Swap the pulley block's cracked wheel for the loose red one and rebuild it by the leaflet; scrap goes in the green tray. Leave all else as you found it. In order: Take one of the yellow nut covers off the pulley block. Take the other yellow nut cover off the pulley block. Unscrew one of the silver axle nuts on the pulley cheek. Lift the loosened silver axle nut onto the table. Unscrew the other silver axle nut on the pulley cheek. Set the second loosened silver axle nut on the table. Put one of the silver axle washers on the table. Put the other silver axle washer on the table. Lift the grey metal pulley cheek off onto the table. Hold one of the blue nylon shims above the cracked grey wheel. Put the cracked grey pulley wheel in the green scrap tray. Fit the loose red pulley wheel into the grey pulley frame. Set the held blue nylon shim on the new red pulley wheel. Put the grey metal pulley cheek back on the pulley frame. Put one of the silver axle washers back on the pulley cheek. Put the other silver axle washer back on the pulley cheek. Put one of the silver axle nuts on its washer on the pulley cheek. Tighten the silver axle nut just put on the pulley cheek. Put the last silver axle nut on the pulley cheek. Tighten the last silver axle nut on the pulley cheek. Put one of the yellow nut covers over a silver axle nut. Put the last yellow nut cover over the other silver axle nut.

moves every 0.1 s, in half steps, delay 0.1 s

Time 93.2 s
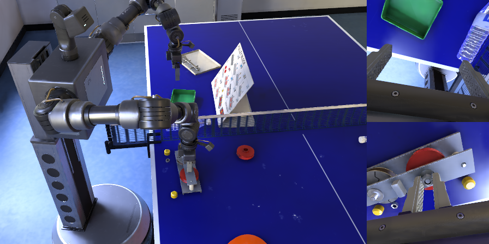C539 R502773507500600500523500403016e475667465 L486735636499600500516500401110e455651686

R500500500500388500500
R500500500500388500500e500500500
R500500500500388500500
R500500500500388500500e500506494
R500500500500386500500
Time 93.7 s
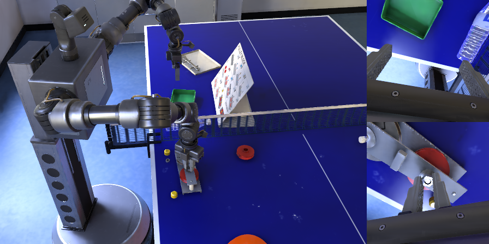C539 R502773507500600500594500465016e475666465 L486735636499600500516500401110e455651686

R500500500500388500500e500504497
R500500500500390500500
R500500500500410500500e500500500
R500500500500432500511e500508494
R500500500500462500500
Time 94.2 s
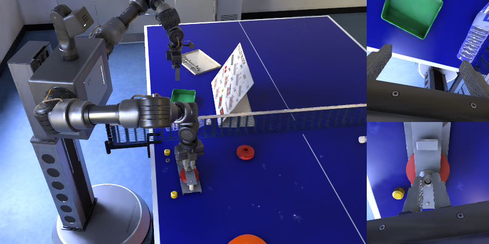C539 R502773507500600500589500546016e475667465 L486735636499600500516500401110e455651686

hold
hold
hold
hold
R500500500500546500500
R500500500500594500500
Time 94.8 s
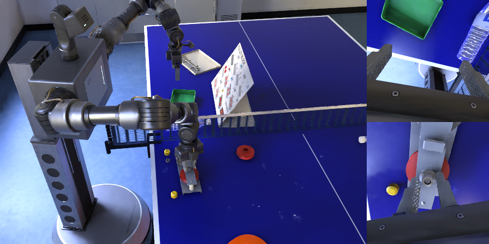C539 R502773508500600500587500550027e476668464 L486735636499600500516500401110e455651686

R500500500500618500500
R500500500500616500500
R500500500500596500500
R499500499500572500500
R499500499500540500500
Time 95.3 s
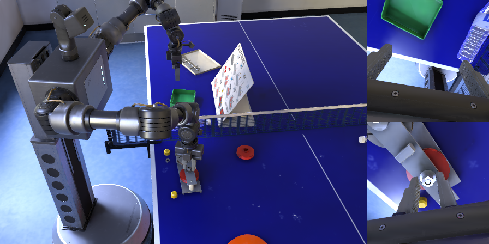C539 R502773508500600500592500462027e476674461 L486735636499600500516500401110e455651686

hold
hold
R500500500500498500482
hold
hold
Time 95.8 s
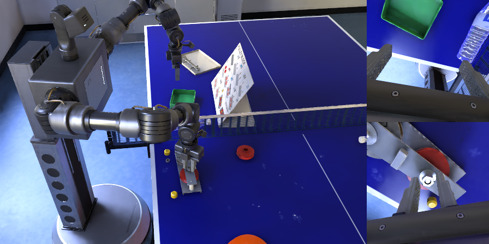C539 R502773507500600500588500452027e476674461 L486735636499600500516500401110e455651686

hold
hold
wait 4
R500498500500462500500
R500496500500426500500
R500494500500422500500
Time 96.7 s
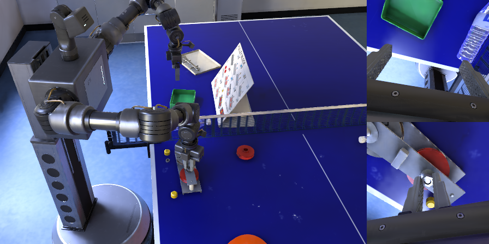C539 R502773508500600500594500467016e476673461 L486735636499600500516500401110e455651686

R500494500500442500500
R500498500500468500500
R500500500
hold
hold
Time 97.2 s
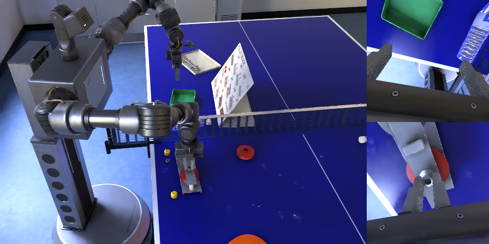C539 R502772508500600500600500502016e476671462 L486735636499600500516500401110e455651686

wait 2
R500486500
R495472497500502500500
R474470486500516500500e487472474
R449482473500532500500
R433508464500546500500
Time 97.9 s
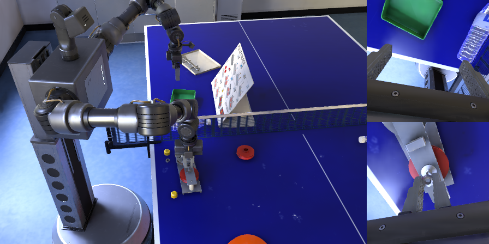C539 R499768506500600500600500495016e473667458 L486735637499600500516500401110e455651686

R428536462500556500500
R441562467500560500500
R455578476500558500500
R474580486500552500500
R486572494500544500500
